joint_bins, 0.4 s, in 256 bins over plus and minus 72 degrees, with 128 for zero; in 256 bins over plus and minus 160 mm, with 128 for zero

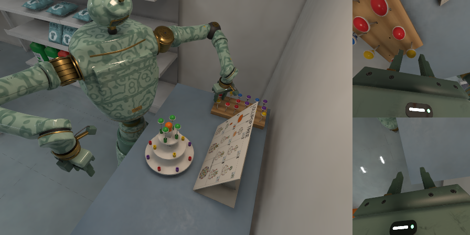R joints 129 61 -122 109 137 -101 131, 428 -328 282, -1 2 -100, 84 54 0, 45. L joints 62 87 -77 114 111 -96 -137, 318 452 112, -13 3 -99, -25 -97 0, 41. Torso joints 397. Base. Camera 856 -257 892, -54 39 -74, 58 81 1

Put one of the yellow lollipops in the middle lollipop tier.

128 128 128 128 128 128 128 105 125 126 126 126 124 133 126 95 128 128 128 128
